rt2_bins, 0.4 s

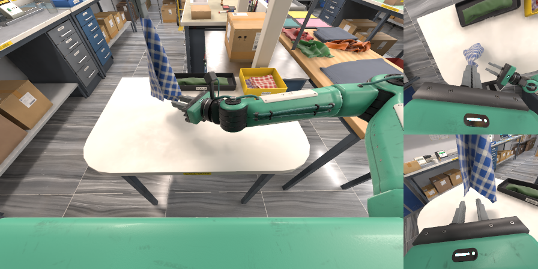R 530 78 155, 58 77 -26, 80 -60 1, 26. L 611 154 382, 18 0 -98, -42 -90 -8, 2. Base. Head 0 52. Camera 130 0 486, 61 0 -79, 0 -100 0

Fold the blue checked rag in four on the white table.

0 127 142 127 131 128 120 195 128 128 128 128 128 128 255 128 128 128 128 128
